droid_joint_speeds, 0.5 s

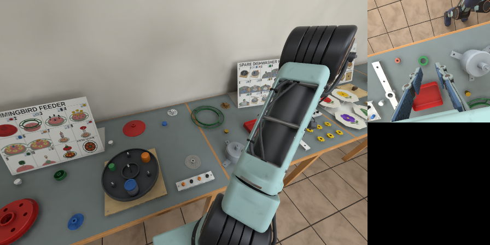R joints 48 42 -17 88 14 53 -71, 310 -475 143, -1 1 -100, -3 100 1, 37. Torso joints 439. Base. Camera -3 110 727, 67 -22 -71, -31 -95 0

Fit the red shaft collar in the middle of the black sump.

[0.33, 0.56, 0.05, -0.85, 0.03, 0.28, -0.14, 0.73, 0.000, 0.000, 0.000, 0.000]
